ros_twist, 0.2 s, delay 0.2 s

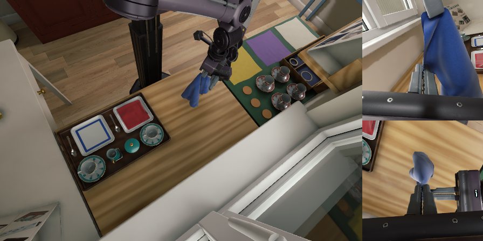R 395 -47 298, -10 -3 -99, -36 93 0, 2. L 430 -17 212, 34 -94 -9, -87 -28 -39, 2. Base. Camera 627 -450 886, -20 30 -93, 63 77 12

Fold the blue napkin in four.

right_twist: {linear: {x: 0.000, y: 0.000, z: 0.000}, angular: {x: 0.00, y: 0.00, z: 0.00}}
right_gripper: {position: 0.004}
left_twist: {linear: {x: -0.005, y: 0.021, z: 0.023}, angular: {x: 0.03, y: 0.16, z: 0.00}}
left_gripper: {position: 0.000}
cmd_vel: {linear: {x: 0.000, y: 0.000}, angular: {z: 0.00}}
